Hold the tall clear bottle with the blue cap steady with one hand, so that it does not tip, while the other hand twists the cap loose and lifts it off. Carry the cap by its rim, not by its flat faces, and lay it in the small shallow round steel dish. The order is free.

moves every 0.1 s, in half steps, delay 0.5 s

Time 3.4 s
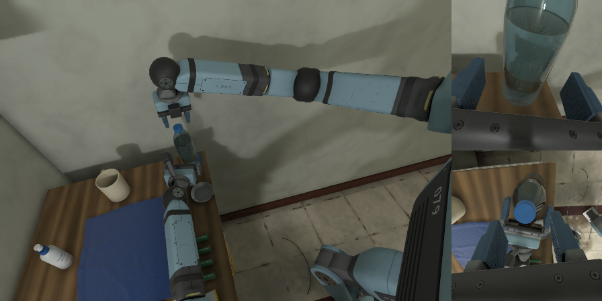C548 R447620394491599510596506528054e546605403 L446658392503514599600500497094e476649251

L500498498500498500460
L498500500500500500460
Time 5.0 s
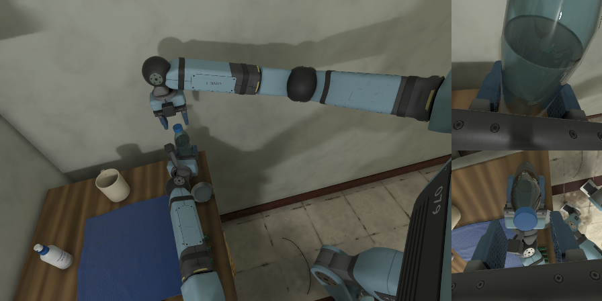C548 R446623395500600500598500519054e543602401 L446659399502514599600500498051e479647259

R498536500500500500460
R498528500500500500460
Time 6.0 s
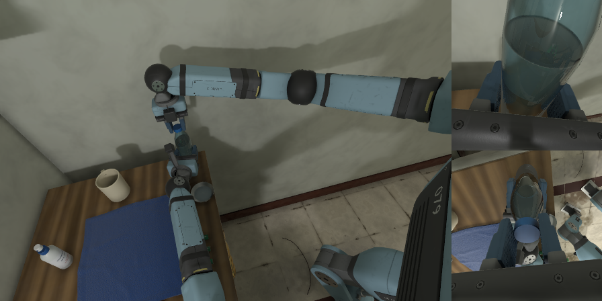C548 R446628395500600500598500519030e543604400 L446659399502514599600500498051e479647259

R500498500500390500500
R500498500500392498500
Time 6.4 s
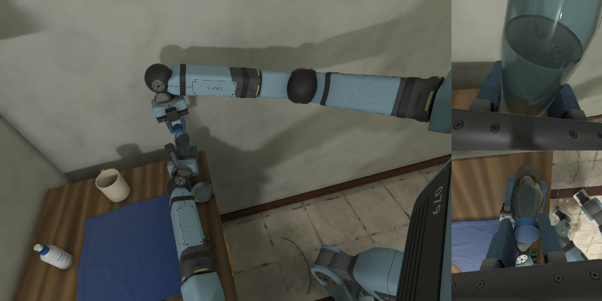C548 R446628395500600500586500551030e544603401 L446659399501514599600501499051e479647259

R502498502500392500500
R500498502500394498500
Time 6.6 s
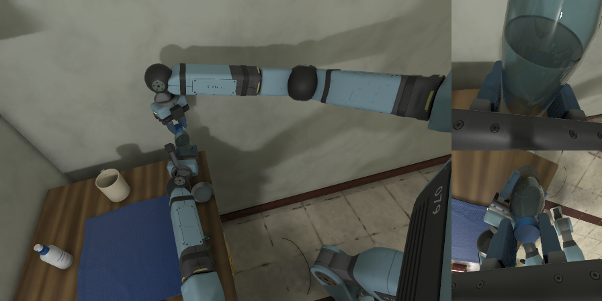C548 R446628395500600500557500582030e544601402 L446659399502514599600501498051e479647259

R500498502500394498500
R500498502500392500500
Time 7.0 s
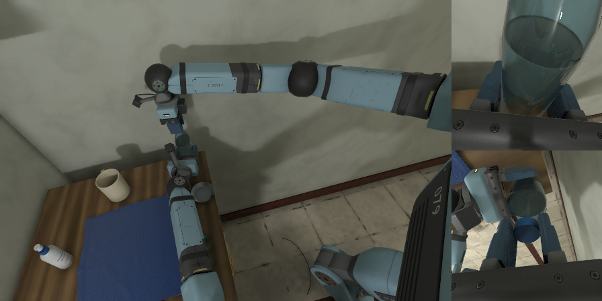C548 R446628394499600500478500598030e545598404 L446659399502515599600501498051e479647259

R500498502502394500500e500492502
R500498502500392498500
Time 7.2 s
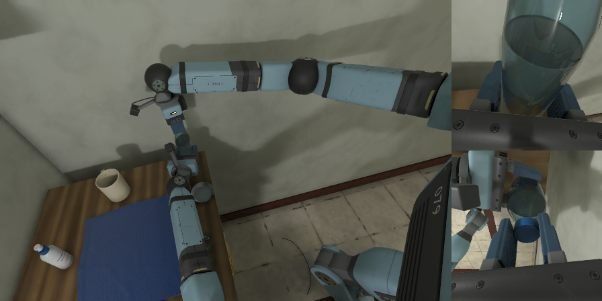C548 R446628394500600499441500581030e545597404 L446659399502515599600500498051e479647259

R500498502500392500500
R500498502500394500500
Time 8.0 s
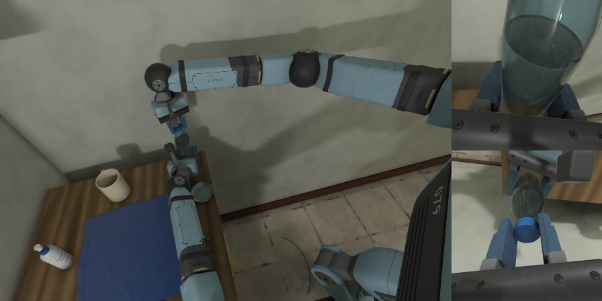C548 R446628394500600500425500434030e545592406 L446659399502515599600500498051e479647259

R498500500500498500500
hold
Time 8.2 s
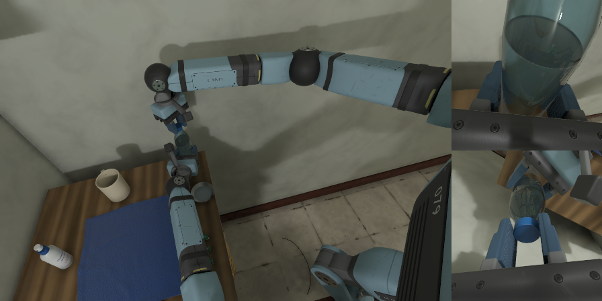C548 R446628394500600499452500412030e545591406 L446659399502515599600500498051e479647259

R500500500500508500500e500508498
R500498500500548500500
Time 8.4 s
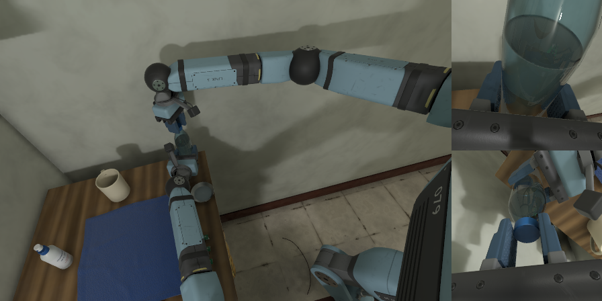C548 R446628394500600500463500407030e545591406 L446659399502515599600500498051e479647259

R500500498500588500500
R500500500502604500500
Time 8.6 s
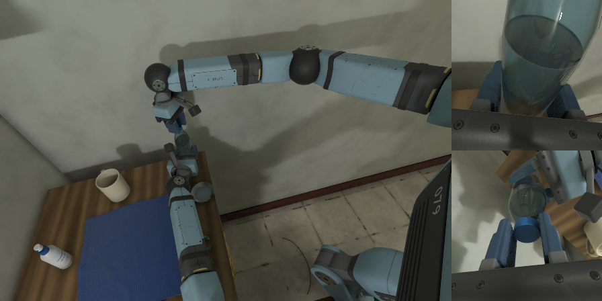C548 R446628395500600500464500407040e545591406 L446659399502514599600500498051e480648259

R502500500502606500500
R500498500500608500500
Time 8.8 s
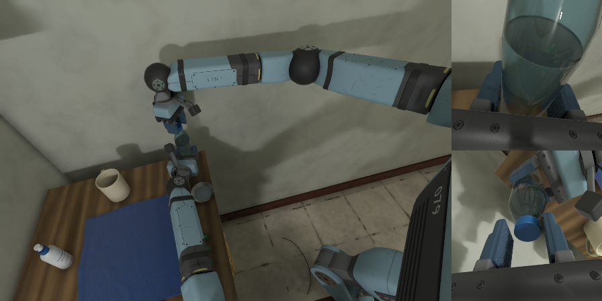C548 R446627395500600500462500407040e545591406 L446659399502514599600500498051e479647259

R500498500500608500500
R500500500500606500500e499514496
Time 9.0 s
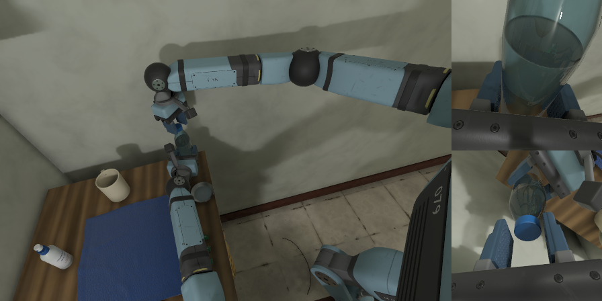C548 R446627395500600500434500425040e545592405 L446659399502514599600500498051e479647259

R500500500500606500500
R500500500500608500500
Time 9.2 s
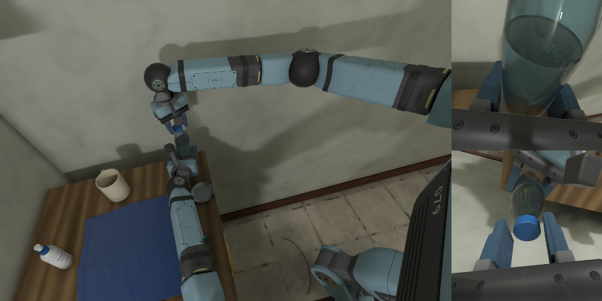C548 R446627395500600500410500457040e545592405 L446659399502514599600500498051e479647259

R500498500500608500500
R500500500500606500500
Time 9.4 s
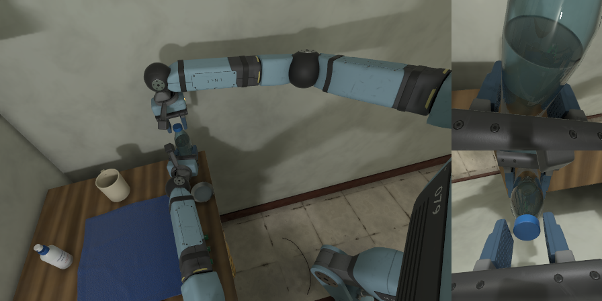C548 R446627395500600500400500498040e545593405 L446659399502514599600500498051e479647259

R500500500502598500500e499516494
R500500498502560500500
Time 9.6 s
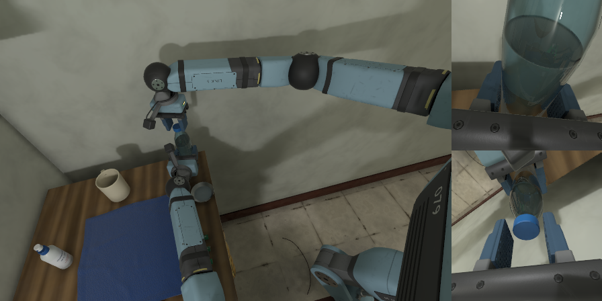C548 R446627395501600500408501538040e545595405 L446659399502514599600500498051e479647259

R500500498500520500500
hold
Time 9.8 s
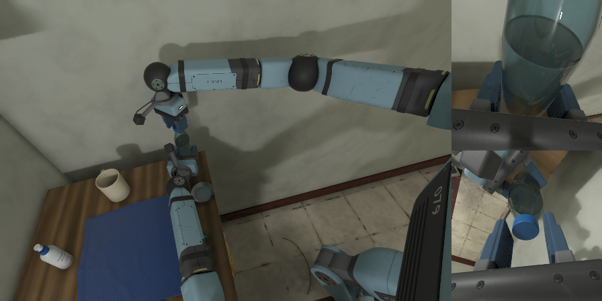C548 R446627395501600500431501573040e544596404 L446659399502514599600500498051e479647259

R500500500500500500460
R500500500
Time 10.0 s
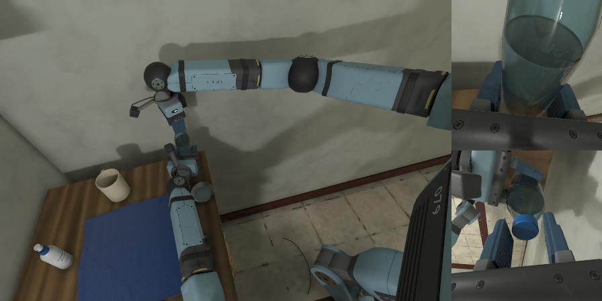C548 R446627395500600500464500593040e544597404 L446659399502514599600500498051e479648259

hold
hold
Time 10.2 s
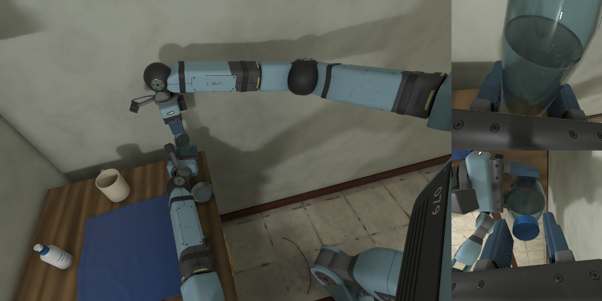C548 R446627394501600500472500596040e544598403 L446659399502514599600500498051e479648259

R500500502500492502500
R500500502500454502500
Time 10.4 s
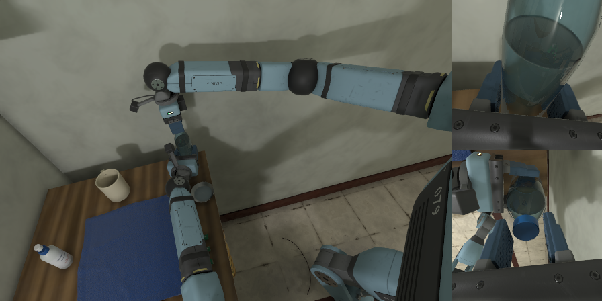C548 R446627395500600500473500596032e544598403 L446659399502514599600500498051e479648259

R500500500500412500500
R500500500500396500500
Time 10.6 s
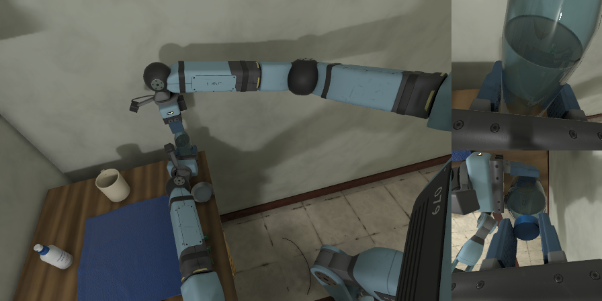C548 R446627394501600500472500596030e544598403 L446659399502514599600500498051e479648259

R500500500500394500500
R500500502500392500500
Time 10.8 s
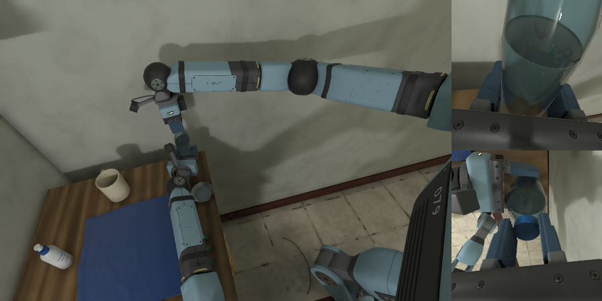C548 R446627394500600500470500595030e544598404 L446659399502514599600500498051e479647259

R500500502500392500500
R500500500500394500500
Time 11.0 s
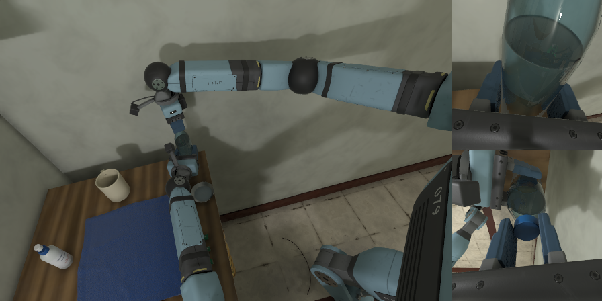C548 R446627395500600500441500580030e544596404 L446659399502515599600500498051e479647259

R500500500500394500500
R500500502500392500500e498498500
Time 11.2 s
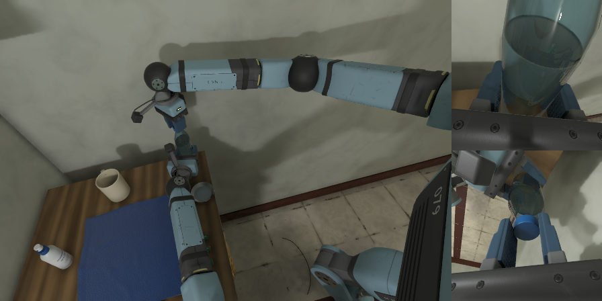C548 R446627394500600500413500550030e545595405 L446659399502514599600500498051e479648259

R500500502500392500500
R500500500500394498500
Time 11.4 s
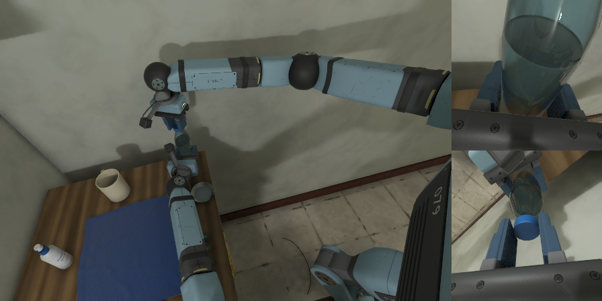C548 R446627395500600500401500511030e545593405 L446659399502515599600500498051e479647259

R500498500500402498500
R500496500500438500500
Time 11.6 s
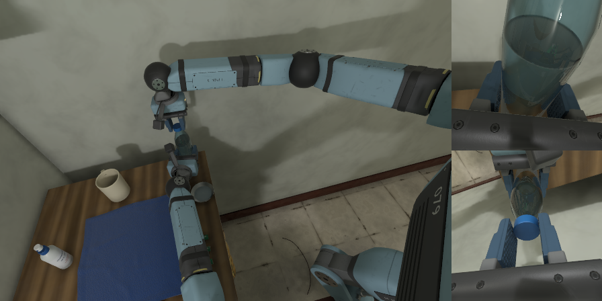C548 R446627394500600500405500470030e545592406 L446659399502514599600500498051e479648259

R500494500
R500496500
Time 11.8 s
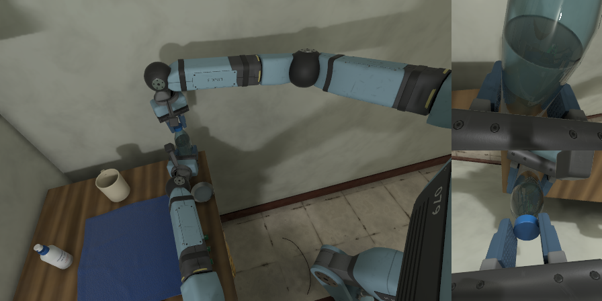C548 R446627395500600500425500434030e545592406 L446659399502515599600500498051e479647259

R500498500500500500500
hold
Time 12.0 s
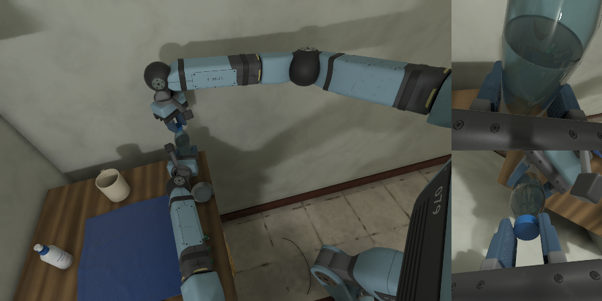C548 R446627394500600500455500410030e545591406 L446659399502514599600500498051e479647259

hold
R500486500
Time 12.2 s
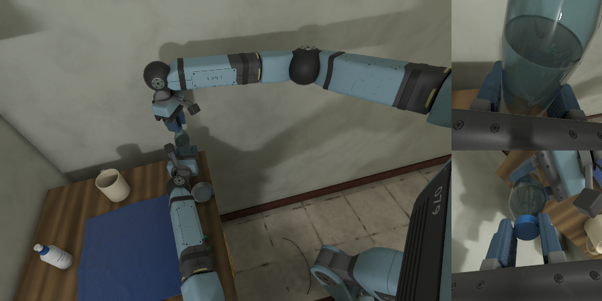C548 R446626395500600500464500407030e545590406 L446659399502514599600500498051e479647259

R500472500
R500462500
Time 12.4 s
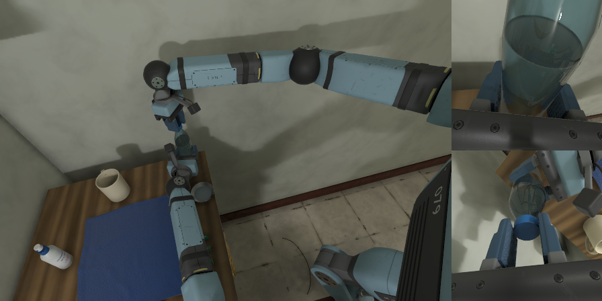C548 R446626395500600500464500407030e545590406 L446659399502514599600500498051e479647259

R500460500 L500500500500500500540
R500474500 L500500500500500500540
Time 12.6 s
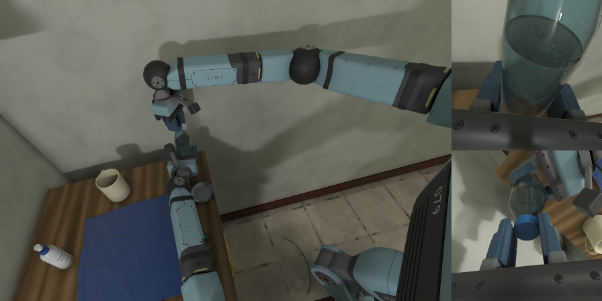C548 R446626395500600500464500407030e545590406 L446659399502514599600500498051e479647259

R500492500 L500500500500500500540
L500500500500500500540
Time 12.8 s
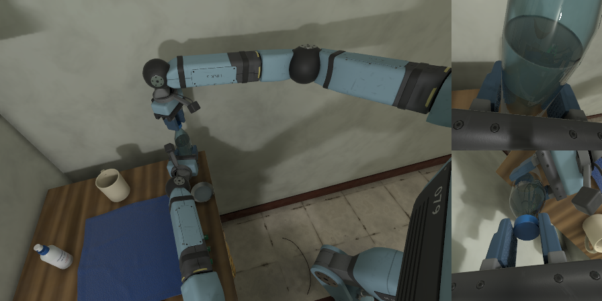C548 R446623395500600500464500407030e545589406 L446659399502514599600500498051e480648259

L500500500500500500520
hold
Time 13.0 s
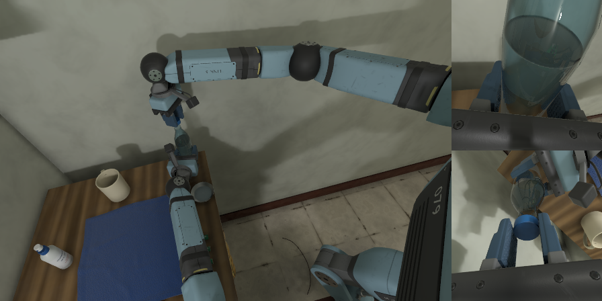C548 R446618395500600500464500407030e545586406 L446659399502514599600500498051e480648259

R501500496 L499500496
R508502483 L500496474
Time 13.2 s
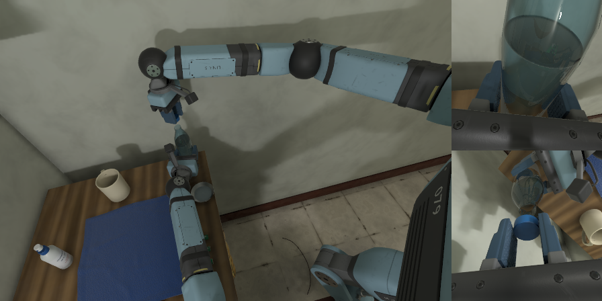C548 R446617395500600500464500407030e545586406 L446659399502514599600500498074e480648259

R515506465 L500492447
R522510444 L499490423e457504411
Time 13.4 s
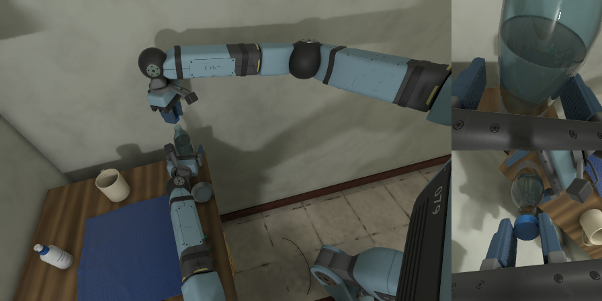C548 R446617395500600500464500407030e545586406 L446659399502514599600500498094e480648259

R528514429 L501486411e455498398
R531522423 L508482406e458494393
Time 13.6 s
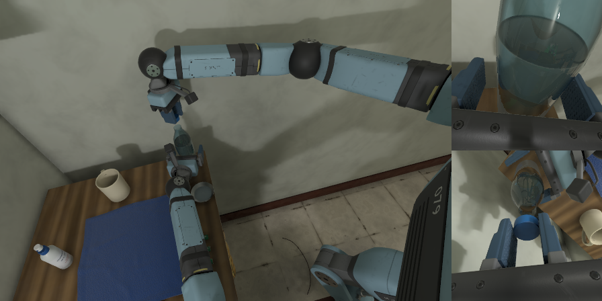C548 R446617394500600500464500407030e545586406 L446659398502514599600500498094e480648259

R533532420 L519482408e462488394
R532548427 L525478409e465480398
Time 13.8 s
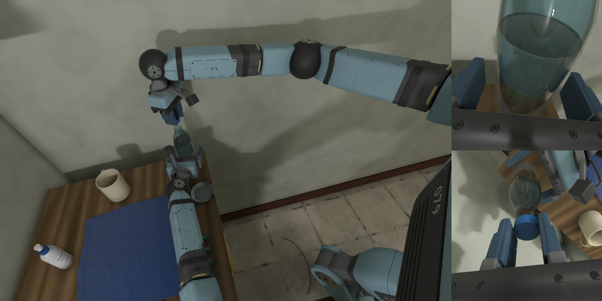C548 R448618391500600500464500407030e546587407 L446658393502514599600500498094e476649252

R527562435 L532476412e484492403
R523576448 L536476414e515522411
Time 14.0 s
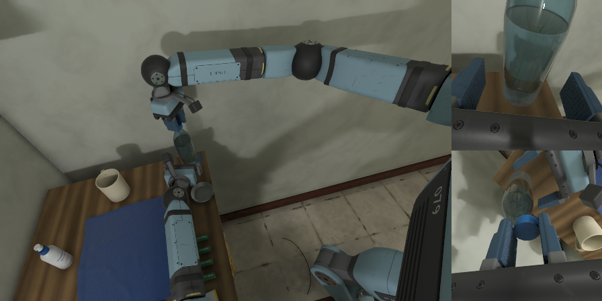C548 R451619383500600500464500407030e547589408 L446656383502514599600500498094e471648240

R517584463 L538474414e540544417
R511590476 L536474414e543540421
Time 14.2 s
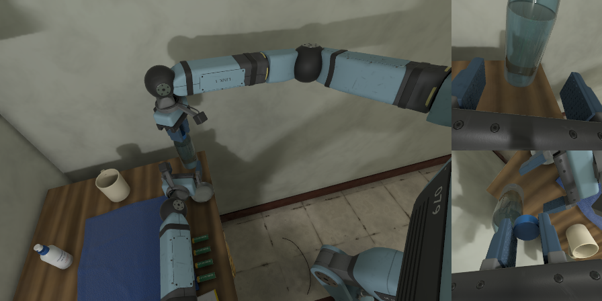C548 R454623374500600500464500407030e547592408 L448655373502514599600500498094e466647229

R506592487 L536476414e547536424
R501586496 L534476416e554538429
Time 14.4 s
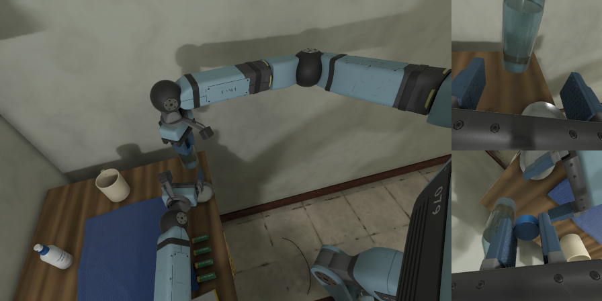C548 R457629367500600500464500407030e548596408 L451652362502514599600500498094e464645218

R500576500 L533476420e551530434
R500560500 L527480433e536514442
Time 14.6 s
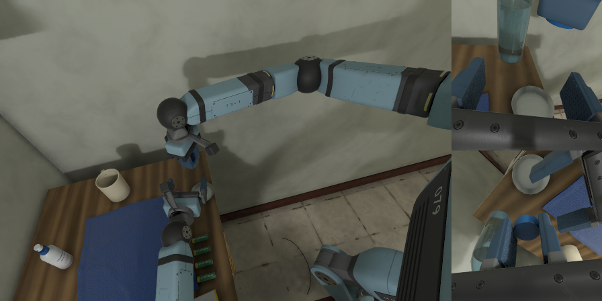C548 R459639362500600500464500407030e549601407 L455649353502514599600500498094e468650208

R500544498 L519486451e528508457
R500524500 L510494474e517506479
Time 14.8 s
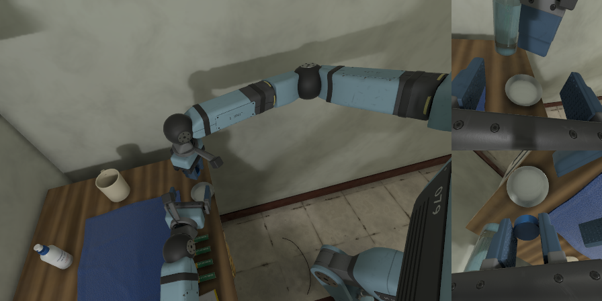C548 R460649360500600500464500407030e549607406 L459646343502514599600500498094e473654199

L503498493e505504495
hold
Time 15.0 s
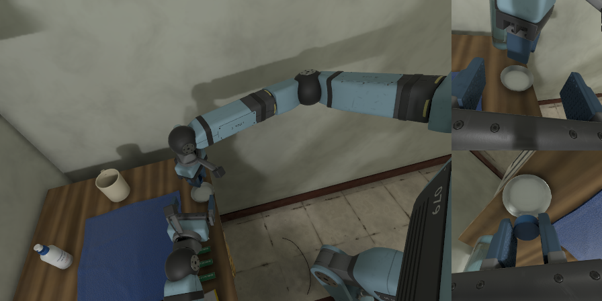C548 R460658360500600500464500407030e550611405 L463644334502514599600500498094e479658192

hold
R502518500
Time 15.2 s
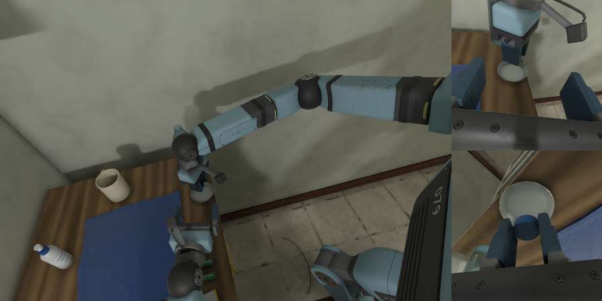C548 R460663360500600500464500407030e550613404 L465642328502514599600500498094e482659186

R502538500
R502540500 L500500500
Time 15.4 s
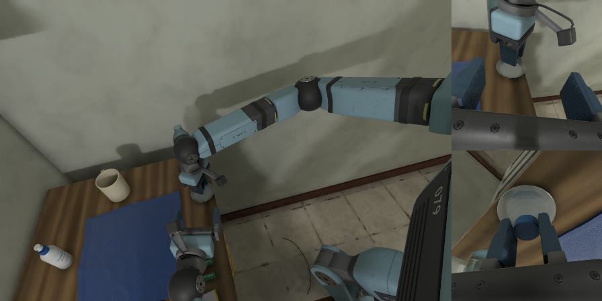C548 R460664360500600500464500407030e550613404 L465642327502514599600500498094e483659186

R502528498
R502514498
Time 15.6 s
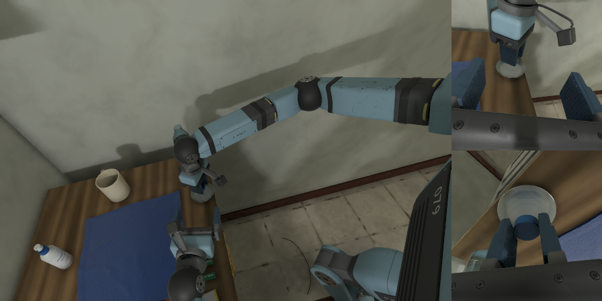C548 R460664360500600500464500407030e550613404 L465642327502514599600500498094e483659186

hold
hold
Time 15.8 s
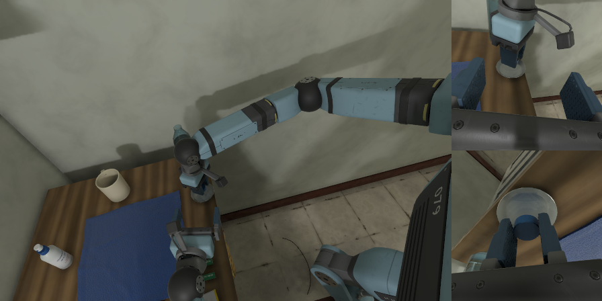C548 R460668360500600500464500407030e550615403 L465642327502514599600500498094e483659186

R500502500500500500510
R500502500500500500504
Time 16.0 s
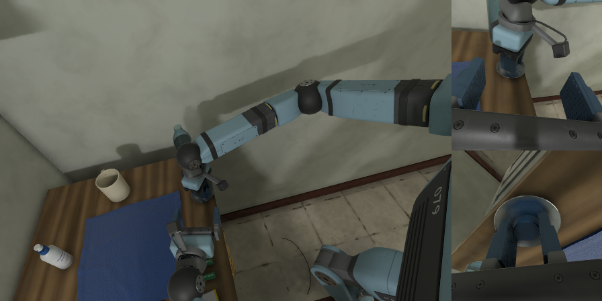C548 R460672360500600500464500407030e551617403 L465642327502514599600500498094e483659186

hold
hold
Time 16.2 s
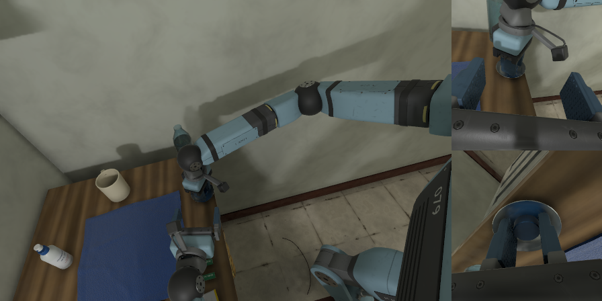C548 R460672360500600500464500407030e551617403 L465642327502514599600500498094e483659186

R500496500
R500480500
R500460500
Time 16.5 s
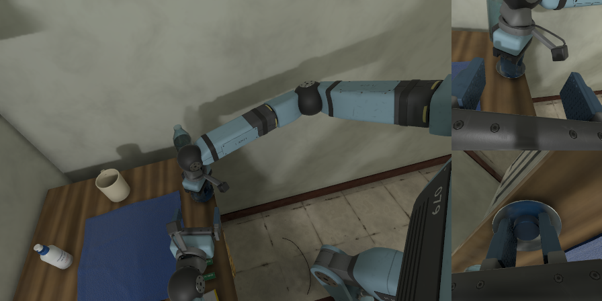C548 R460672360500600500464500407038e551617403 L465642327502514599600500498094e483659186

R500442500503500506500e506482513
R498430500502500516540
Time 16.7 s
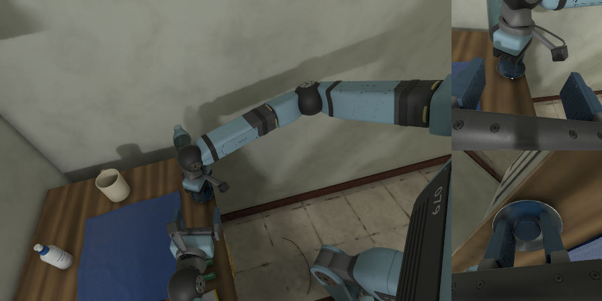C548 R460672360500600500464500407034e551617403 L465642327502514599600500498094e483659186

R504424501504500524540
R512424500505500532540
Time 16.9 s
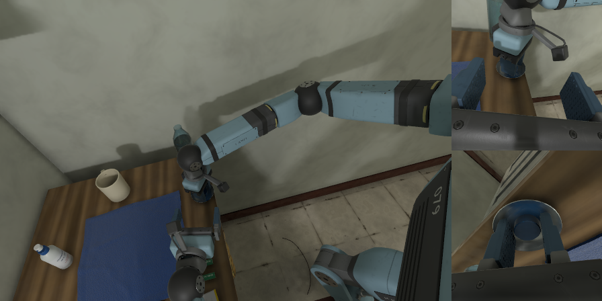C548 R460670360500600500464500407034e551616403 L465642327502514599600500498094e483659186

R524428496505500536540
R536436495505500534535
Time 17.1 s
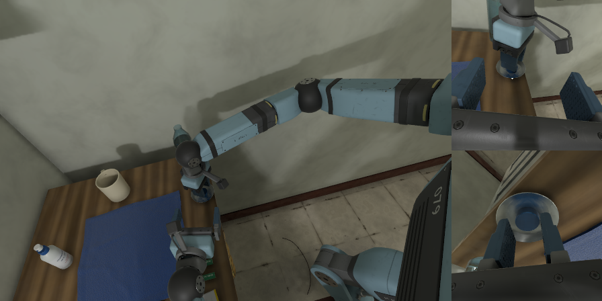C548 R460664360498600501464500407034e551614404 L465642327502514599600500498094e483659186

R546444493505500534500
R551450492505500534500
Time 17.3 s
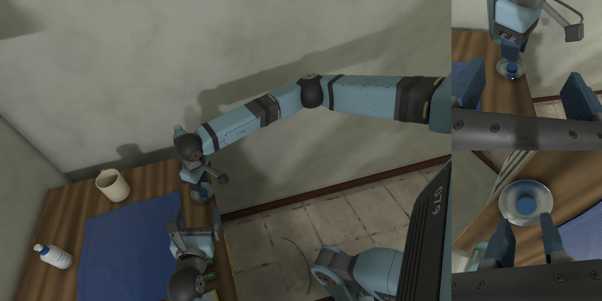C548 R461656360489599502464498407037e553611408 L465642327502514599600500498094e483659186

R549458493504500530500
R541468492504500524500
